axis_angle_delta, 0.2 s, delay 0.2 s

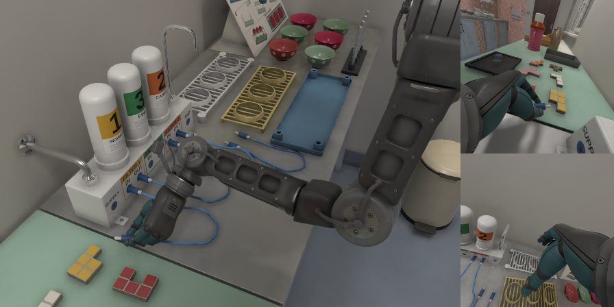R 461 -33 406, 8 5 -100, 96 -26 7, 96, tips 15 -12 123, 21 106 124, 4 106 125, -13 107 122. L 502 461 48, 64 32 -70, 46 -89 1, 2, tips 13 -34 124, 16 -59 126, 7 -45 63, -10 -42 56. Base. Camera 94 859 737, 31 -69 -65, -91 -41 0

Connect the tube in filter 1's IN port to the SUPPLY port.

right position: 0.0 0.0 0.0
left position: 1.1 -2.8 0.8; rotation: 0.01 0.00 -1.00 16.2; gripper: 0.0; thumb: 0.3 -1.7 -0.6; index: 0.3 1.6 -0.6; middle: 0.0 0.0 0.0; ring: 0.0 -0.1 0.0
base: 0.0 0.0 0.0
